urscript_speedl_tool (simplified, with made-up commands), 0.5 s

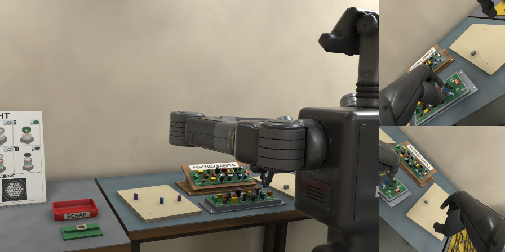R 456 356 1383, -1 100 0, -59 -1 81, 24, tips 15 19 124, 15 74 125, 6 43 74, -10 40 66, -21 39 59. L 273 421 1293, -1 100 3, 34 3 -94, 1, tips 15 -35 124, 16 -57 126, 6 -45 63, -10 -43 56, -22 -42 51. Camera 1301, 1 19 98, 100 -6 0

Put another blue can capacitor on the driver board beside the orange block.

right: speedl(in_tool([-0.026, -0.011, 0.000, 0.02, 0.00, -0.02]), a=5)
right: rq_move(190)
right: set_thumb([0.000, 0.000, 0.000])
right: set_index([0.000, 0.000, 0.000])
right: set_middle([0.000, 0.000, 0.000])
right: set_ring([0.000, 0.000, 0.000])
right: set_little([0.000, 0.000, 0.000])
left: speedl(in_tool([0.029, 0.005, 0.007, 0.00, -0.01, -0.12]), a=5)
left: rq_move(255)
left: set_thumb([0.000, 0.000, 0.000])
left: set_index([0.000, 0.000, 0.000])
left: set_middle([0.000, 0.000, 0.000])
left: set_ring([0.000, 0.000, 0.000])
left: set_little([0.000, 0.000, 0.000])
